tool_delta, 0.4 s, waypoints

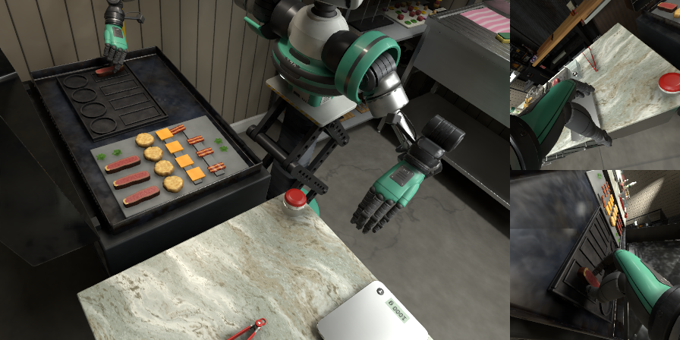R -404 806 1211, -33 91 -27, 55 -5 -83, 13, tips 15 28 125, 15 68 126, 7 44 67, -10 41 60, -22 40 55. L 362 654 533, 0 100 0, 76 0 65, 96, tips 15 12 123, 21 -106 124, 4 -106 125, -13 -107 122, -28 -104 102. Base. Camera 848, 10 72 69, 99 -14 0

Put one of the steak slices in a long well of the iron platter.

R503500508500500500503t500498500i500502500m499500500r500500500l500500500 L500500500 B500500500
